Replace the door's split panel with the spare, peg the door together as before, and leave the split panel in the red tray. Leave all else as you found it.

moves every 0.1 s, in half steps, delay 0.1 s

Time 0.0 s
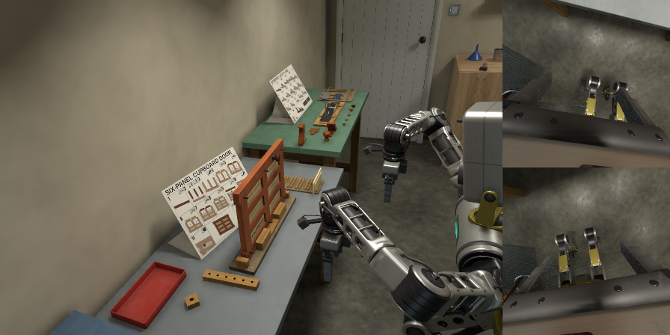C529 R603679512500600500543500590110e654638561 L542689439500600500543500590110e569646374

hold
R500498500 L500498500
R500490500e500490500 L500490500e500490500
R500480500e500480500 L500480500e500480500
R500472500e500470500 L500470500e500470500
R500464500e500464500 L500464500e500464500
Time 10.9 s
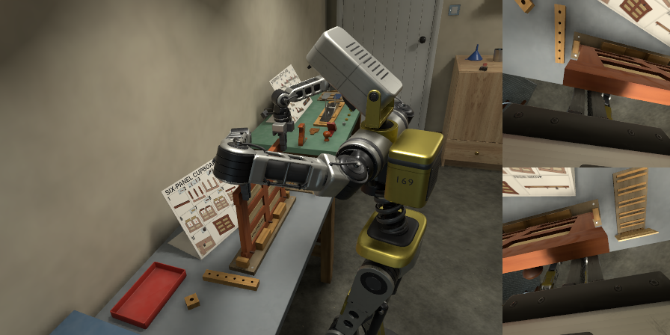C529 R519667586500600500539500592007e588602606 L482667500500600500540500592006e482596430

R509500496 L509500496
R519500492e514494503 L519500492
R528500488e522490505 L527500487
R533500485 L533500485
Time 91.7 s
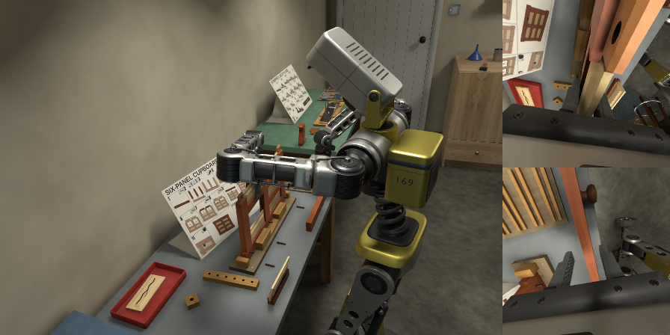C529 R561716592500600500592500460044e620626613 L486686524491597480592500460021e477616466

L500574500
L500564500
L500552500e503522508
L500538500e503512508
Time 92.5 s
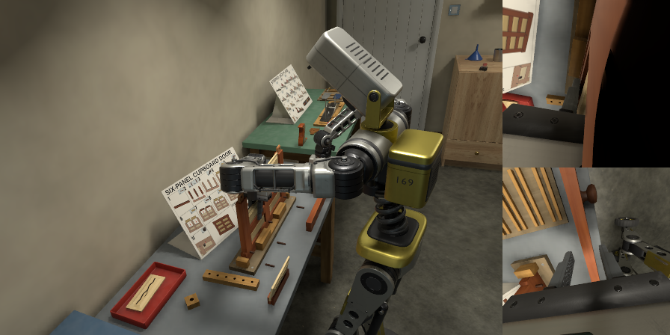C529 R560716592500600500592500460044e620625613 L486706524491597480592500460021e477628469

hold
hold
L500496500
L500476500
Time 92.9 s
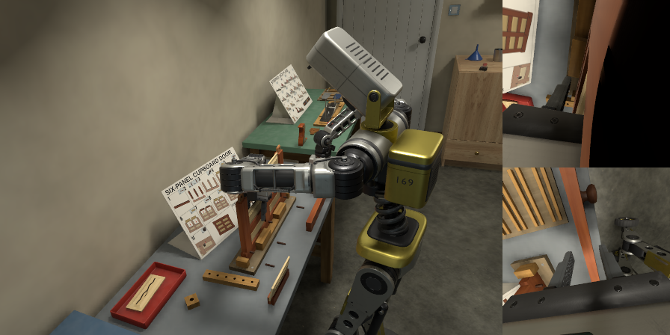C529 R560716592500600500592500460044e620626613 L486706524491597480592500460050e477628469

L498456501
L500442500
L500432500
L500420500
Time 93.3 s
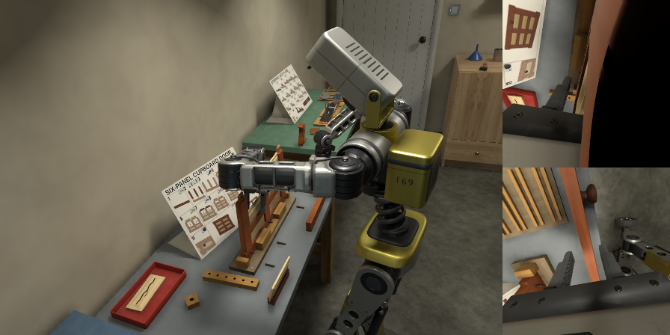C529 R560716592500600500592500460044e620626613 L486696524491598480592500460050e477624467

L500410500
L500406500e503446493
L500406500
L500406500
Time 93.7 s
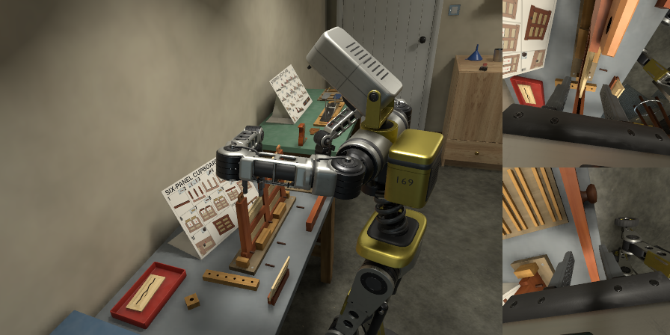C529 R560716592500600500592500460044e620625613 L486676524491598480592500460050e477614465

L501410494
L512430468
L527460439
L534494418502500499500
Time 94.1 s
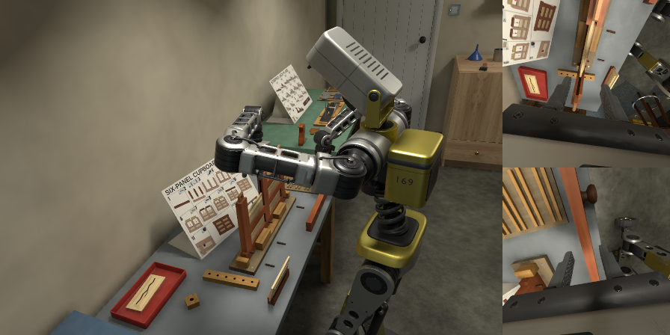C529 R561716592500600500592500460044e620625613 L488659519491598480592500460050e477606462

L533522411e493506421
L526548416
L520568425501500497500
L515582432
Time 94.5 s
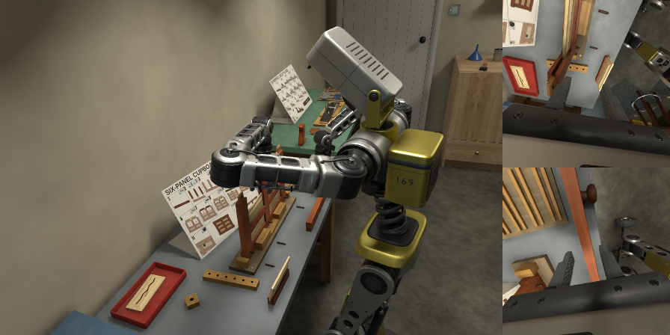C529 R561716592500600500592500460044e620625613 L494665501491598481592501460050e476607445

L509586437502500499500
L508586440
L509586441502500499500
L508586442e512538446
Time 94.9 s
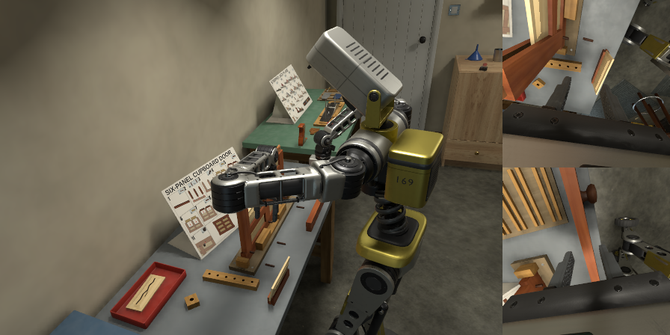C529 R560716592500600500592500460044e620625613 L496684488492598482592500460050e476617432

Re500502500 L506586441e516532448
L506586441502500499500e520532451
L507582445
L505568453
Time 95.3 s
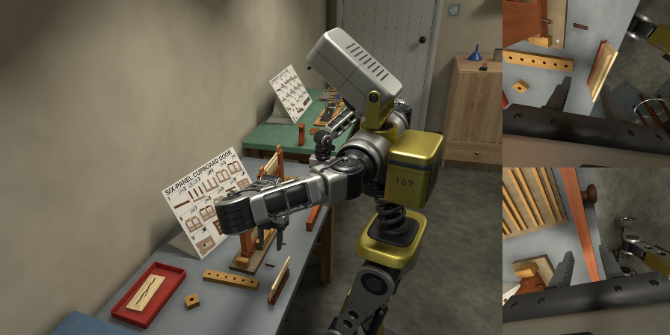C529 R560716592500600500592500460044e620625613 L498703475493598483592500460050e480625421

L504548466
L502524482
L501508494
hold
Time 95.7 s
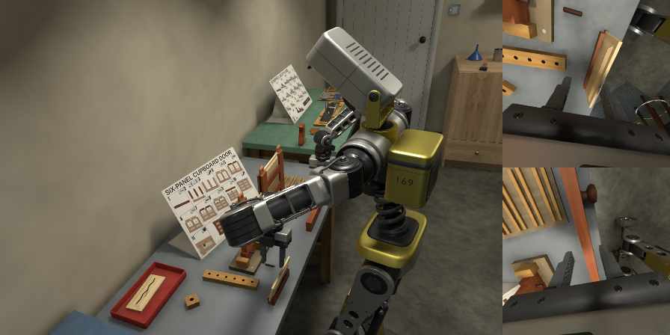C529 R560716592500600500592500460044e620625613 L499712469493598484592500460050e483629415

hold
hold
hold
hold
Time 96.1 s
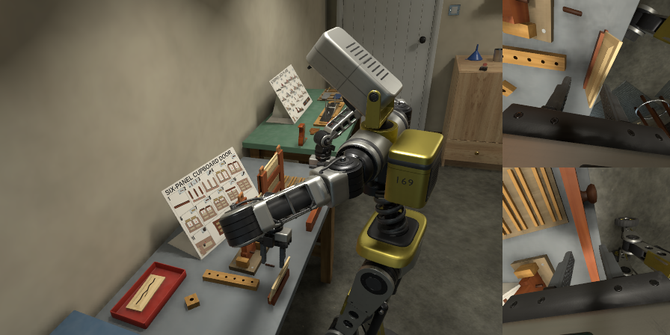C529 R560716592500600500592500460044e620625613 L499712469493598484592500460050e483629415

hold
hold
hold
hold
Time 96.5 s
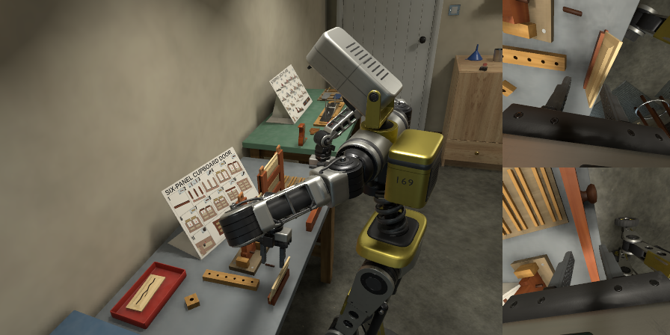C529 R560716592500600500592500460044e620625613 L499712469493598484592500460050e483629415

hold
hold
hold
hold
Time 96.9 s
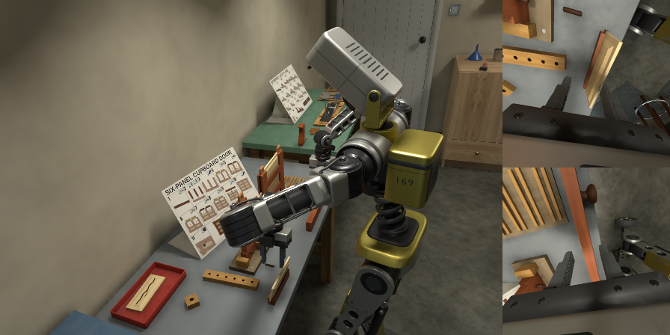C529 R560716592500600500592500460044e620625613 L499712469493598484592500460050e483629415

hold
hold
hold
hold
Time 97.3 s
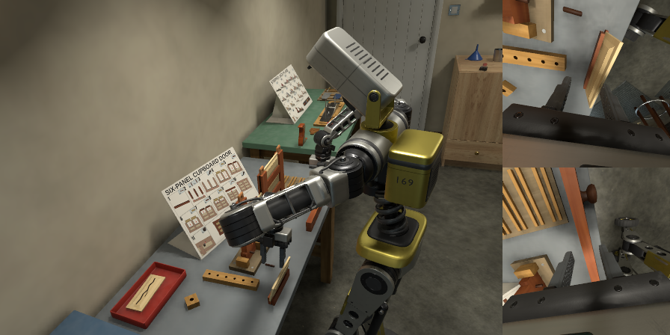C529 R560716592500600500592500460044e620625613 L499712469493598484592500460050e483629415

hold
hold
hold
hold
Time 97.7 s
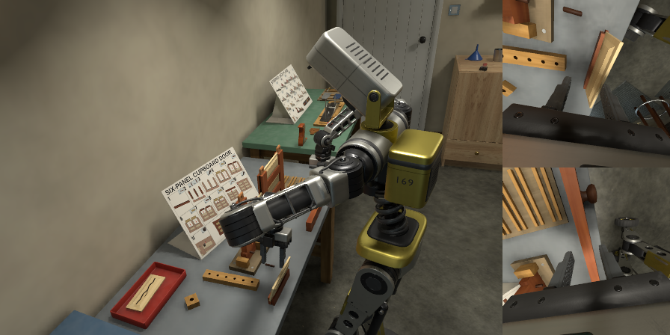C529 R560716592500600500592500460044e620625613 L499712469493598484592500460050e483629415

hold
hold
hold
L517508496502504499500
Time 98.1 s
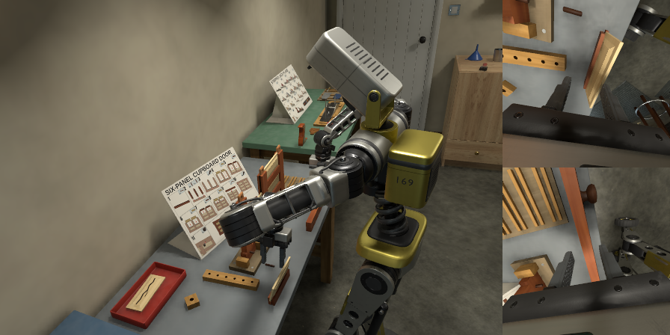C529 R560716592500600500592500460044e620625613 L499712469493598484592500460050e483629415

L532520494502506499500
L527536494500506500500
L512550500
L503556501
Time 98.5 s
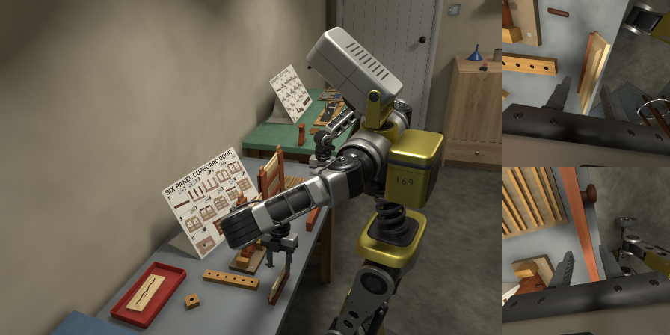C529 R561716592500600500592500460044e620625613 L504718468493598484590500457050e482632416

L500556500
L500552500
L500546500e496518519
L500534500
